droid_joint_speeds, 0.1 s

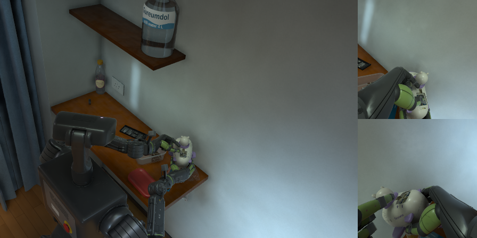R joints 19 6 -42 106 -39 -51 135, 561 22 136, 71 69 -14, 70 -72 0, 73, tips 16 3 125, 21 92 126, 4 90 126, -12 85 121, -28 104 102. L joints 56 32 -64 125 1 -84 144, 536 42 222, 65 -66 -37, -71 -70 2, 9, tips 15 -30 125, 15 -64 125, 7 -43 74, -10 -40 66, -21 -39 59. Torso joints 398. Base. Camera -328 -639 1271, 61 49 -62, 71 -69 14

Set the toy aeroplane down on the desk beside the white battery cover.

[0.00, 0.00, 0.00, 0.00, 0.00, 0.00, 0.00, 0.39, 0.000, 0.000, 0.000, 0.000, 0.000, 0.000, 0.000, 0.000, 0.000, 0.000, 0.000, 0.000, 0.000, 0.000, 0.000, 0.07, 0.22, 0.24, 0.38, 0.30, -0.21, -0.10, 0.91, 0.000, 0.000, 0.000, 0.000, 0.000, 0.000, 0.000, 0.000, 0.000, 0.000, 0.000, 0.000, 0.000, 0.000, 0.000, 0.000, 0.000, 0.000, 0.00]
